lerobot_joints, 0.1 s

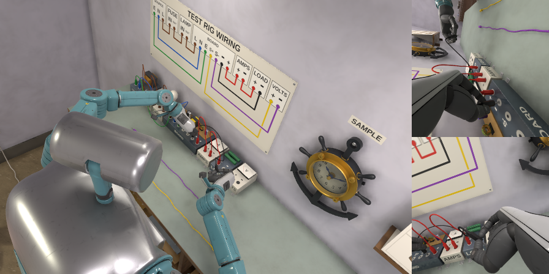R joints 49 20 -66 106 -3 -56 124, 542 56 139, 32 80 -50, 93 -37 0, 1, tips 18 35 106, 19 56 108, 7 44 64. L joints 75 50 -78 68 118 -45 -104, 631 298 88, 55 0 -84, -1 100 0, 0, tips 15 -37 124, 16 -57 125, 6 -44 64. Torso joints 296. Base. Camera -79 -393 1136, 52 44 -73, 75 -65 13
{"right_j1.pos": 48.5, "right_j2.pos": 20.5, "right_j3.pos": -65.8, "right_j4.pos": 106.1, "right_j5.pos": -2.9, "right_j6.pos": -55.8, "right_j7.pos": 124.4, "right_grip.pos": 1, "right_thumb_x.pos": 17.6, "right_thumb_y.pos": 34.7, "right_thumb_z.pos": 105.6, "right_index_x.pos": 18.5, "right_index_y.pos": 56.4, "right_index_z.pos": 107.6, "right_middle_x.pos": 6.6, "right_middle_y.pos": 44.4, "right_middle_z.pos": 64.5, "left_j1.pos": 74.7, "left_j2.pos": 50.4, "left_j3.pos": -77.8, "left_j4.pos": 67.8, "left_j5.pos": 118.3, "left_j6.pos": -44.6, "left_j7.pos": -104.2, "left_grip.pos": 0, "left_thumb_x.pos": 15.0, "left_thumb_y.pos": -36.5, "left_thumb_z.pos": 124.1, "left_index_x.pos": 15.8, "left_index_y.pos": -57.5, "left_index_z.pos": 125.4, "left_middle_x.pos": 6.4, "left_middle_y.pos": -44.4, "left_middle_z.pos": 63.8, "t1.pos": 296.3, "forward.pos": 0.0, "left.pos": 0.0, "turn_left.pos": 0.0}

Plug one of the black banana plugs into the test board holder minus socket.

{"right_j1.pos": 48.5, "right_j2.pos": 20.5, "right_j3.pos": -65.9, "right_j4.pos": 106.1, "right_j5.pos": -2.9, "right_j6.pos": -55.7, "right_j7.pos": 124.4, "right_grip.pos": 0, "right_thumb_x.pos": 17.2, "right_thumb_y.pos": 37.4, "right_thumb_z.pos": 103.9, "right_index_x.pos": 19.1, "right_index_y.pos": 52.6, "right_index_z.pos": 105.3, "right_middle_x.pos": 6.6, "right_middle_y.pos": 44.4, "right_middle_z.pos": 64.5, "left_j1.pos": 74.2, "left_j2.pos": 50.2, "left_j3.pos": -77.7, "left_j4.pos": 67.4, "left_j5.pos": 118.3, "left_j6.pos": -44.4, "left_j7.pos": -104.6, "left_grip.pos": 0, "left_thumb_x.pos": 16.1, "left_thumb_y.pos": -49.6, "left_thumb_z.pos": 119.3, "left_index_x.pos": 17.8, "left_index_y.pos": -44.0, "left_index_z.pos": 120.5, "left_middle_x.pos": 6.3, "left_middle_y.pos": -44.3, "left_middle_z.pos": 63.6, "t1.pos": 296.3, "forward.pos": 0.0, "left.pos": 0.0, "turn_left.pos": 0.0}
